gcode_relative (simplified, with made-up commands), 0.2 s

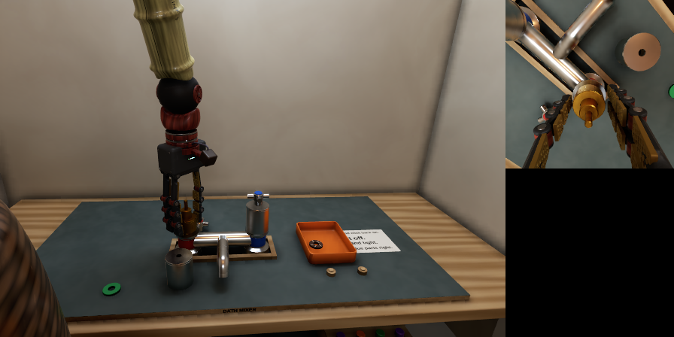R 584 -62 99, 1 0 -100, -87 50 -1, 53. Base. Camera -3 -287 448, 93 12 -34, 14 -99 3

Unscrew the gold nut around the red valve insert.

G91 G1 X-0.2 Y-0.7 Z-0.7 A-0.3 B-0.2 C-23.7 S53.4
